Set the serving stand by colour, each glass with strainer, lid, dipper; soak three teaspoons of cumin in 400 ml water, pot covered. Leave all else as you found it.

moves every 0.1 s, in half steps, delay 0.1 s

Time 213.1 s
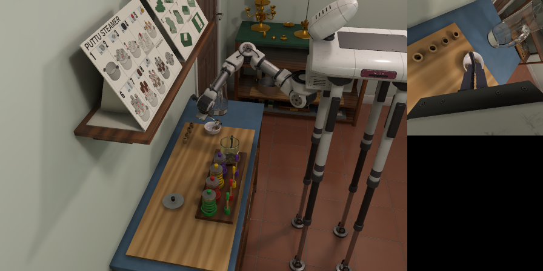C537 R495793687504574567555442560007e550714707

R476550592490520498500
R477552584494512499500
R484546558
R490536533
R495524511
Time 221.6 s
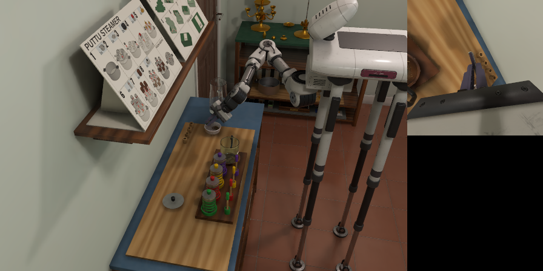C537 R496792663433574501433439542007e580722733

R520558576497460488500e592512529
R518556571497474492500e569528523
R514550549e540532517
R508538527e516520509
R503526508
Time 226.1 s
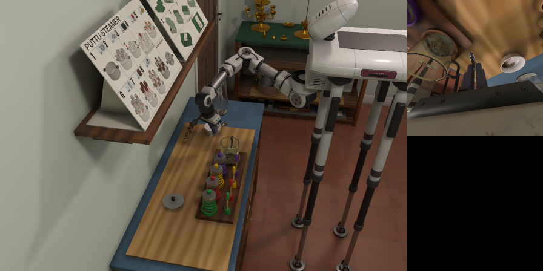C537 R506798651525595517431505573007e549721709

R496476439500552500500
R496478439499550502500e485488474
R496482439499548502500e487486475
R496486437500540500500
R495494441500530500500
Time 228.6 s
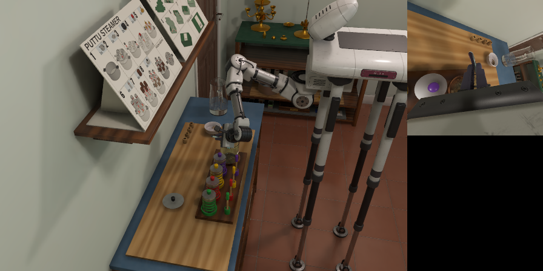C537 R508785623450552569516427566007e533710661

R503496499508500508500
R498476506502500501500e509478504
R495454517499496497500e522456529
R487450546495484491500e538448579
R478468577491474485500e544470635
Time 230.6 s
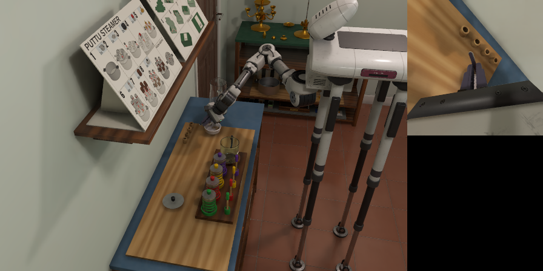C537 R491808685442579519449446567007e581729736

hold
R500500500
hold
R500504500
R497518503
R491534505
R491542505499502502500
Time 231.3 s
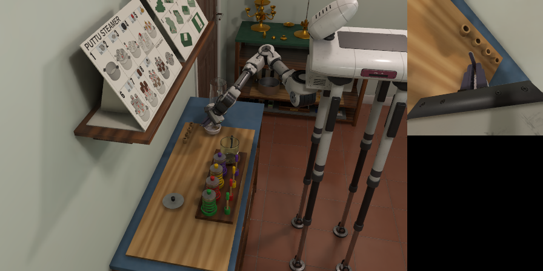C537 R491810685442579519449446567007e581731736

R497538501
R510526498503500499500
R525516493506500496500e493494497
R532508492506500496500e495490496
R533504490503500497500
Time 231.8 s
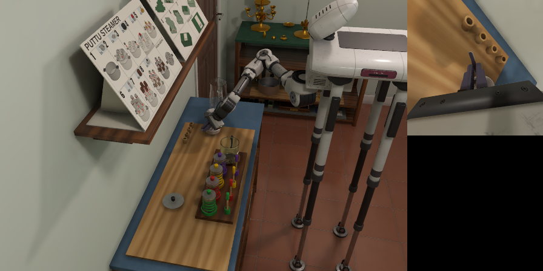C537 R493818685443579522449445566007e579735736

R534500493498500499500
R531496494494498499500
R519500495493494491500
R508504497492488477500
R500508496495484465500
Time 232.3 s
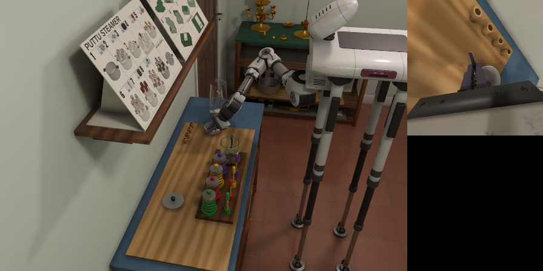C537 R499819683446582518444449566007e582733737

R498506495496484459500
R499506493499484456500
R501506494500486454500e449472467
R500508496501488452500
R497506497503490451500
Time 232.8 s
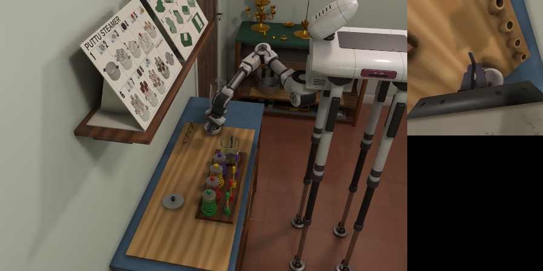C537 R499820682474596511424472559007e574726731

R493506497506490450500
R490506498510492452500
R490508502516496459500
R493504501520500469500e437506445
R495480496514504482500
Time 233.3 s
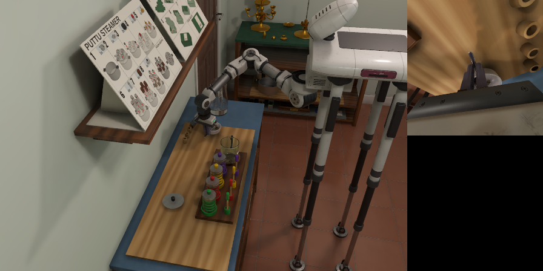C537 R497822682514598517415503553007e556729720

R500454485507508494500
R506438466503516499500
R511434444500526500500e493464480
R512438427500534500500e490464474
R513444419500540500500e486470472
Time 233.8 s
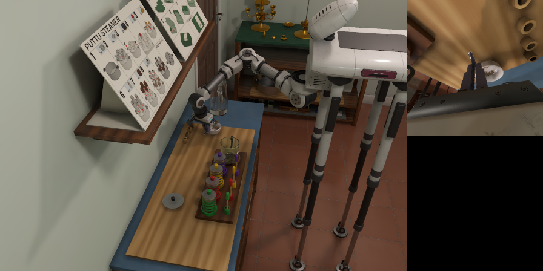C537 R498809673524595520424506565007e551722712

R515450415502542501500e483492478
R514452412502542501500e482506481
R515458410500542500500e480504476
R514460408500542500500e482488471
R514464406499544502500e482482466
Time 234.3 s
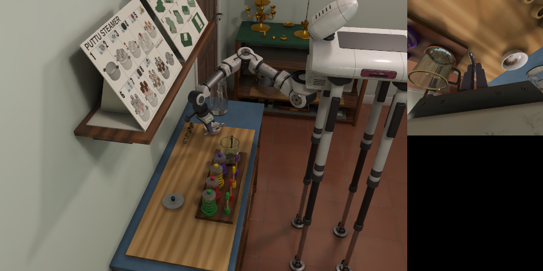C537 R501797651528595511452504588007e546720705

R514468408500542500500e480496470
R512478416500534500500e476518474
R511492429500522500500
R507506453
R504512476
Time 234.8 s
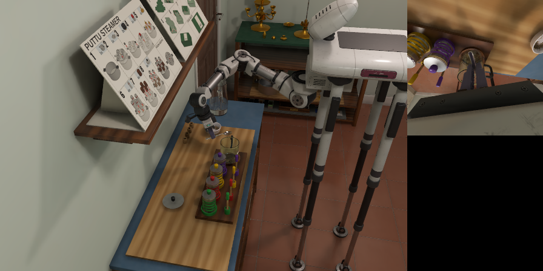C537 R504792629529596503479504598007e541721698

R501512492
hold
hold
hold
hold
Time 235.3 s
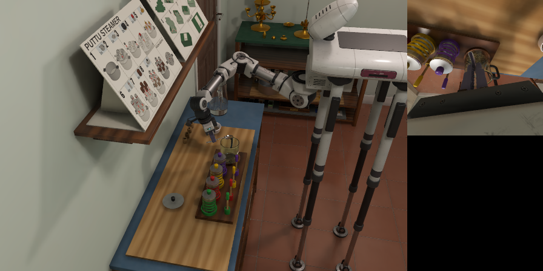C537 R504794627529596502479504598007e540722698

R497492501514500517500
R496486498529500534500e499474482
R500480496540500548500e494478473
R502482496545500552500e486486466
R503480497548500555500e485474450
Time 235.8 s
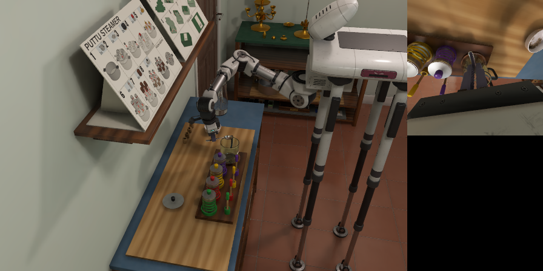C537 R504791627505597523481479596007e539717693

R507480494547500557500
R510482491548500555500
R512486492545500552500
R513490490540500548500
R512492492536500542500
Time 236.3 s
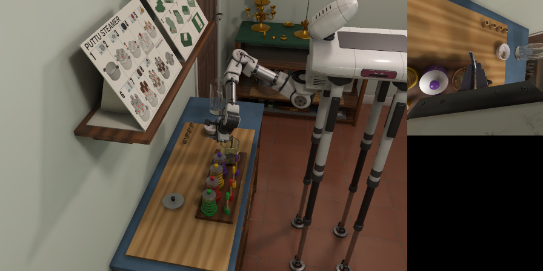C537 R506787625466576556499441580007e536710676

R510492491529502534500
R508494492522502525500e492500438
R506498496513500514500
R503496499508500508500
R503478503501502503500
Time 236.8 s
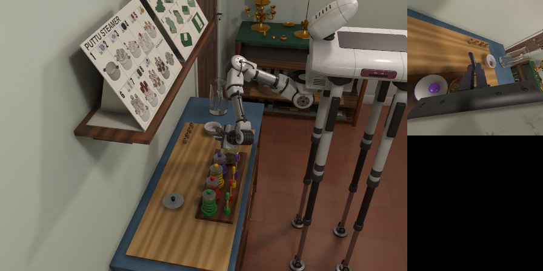C537 R508785623449549571518426565007e533709658

R504456511496506500500
R516446538487516501500
R528450566477530503500e538454584
R536476587467540505500e545462604
R541502596463546506500e539498626
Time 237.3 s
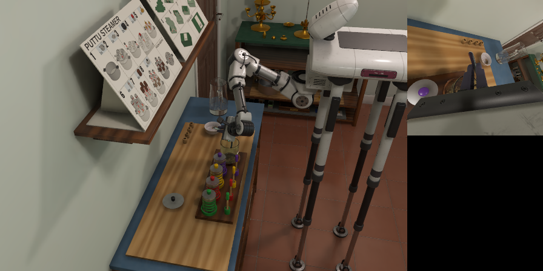C537 R511775630456554572527432568007e538702668

R544522600462548503500e535534641
R542534599462548503500
R541540596463546504500
R541542592463546504500
R539544591463546504500e594532621
